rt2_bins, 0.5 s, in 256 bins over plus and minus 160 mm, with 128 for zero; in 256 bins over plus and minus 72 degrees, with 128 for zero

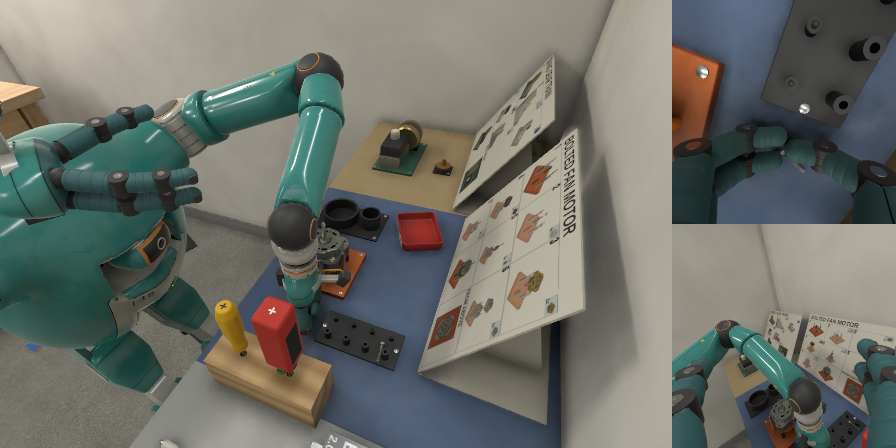R 386 -55 1212, 53 84 -9, 83 -54 -16, 126, tips 0 -75 146, 12 74 147, -12 74 147. L 461 46 805, -1 0 -100, 30 -96 0, 0, tips 0 9 129, 12 -6 129, -12 -8 131. Base. Camera 697 -286 1387, -33 68 -66, 92 39 -6

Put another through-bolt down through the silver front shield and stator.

0 128 128 128 128 128 128 0 128 128 128 128 128 128 128 128 128 128 128 135 128 128 128 255 128 127 128 128 128 129 128 129 128 128 128 128
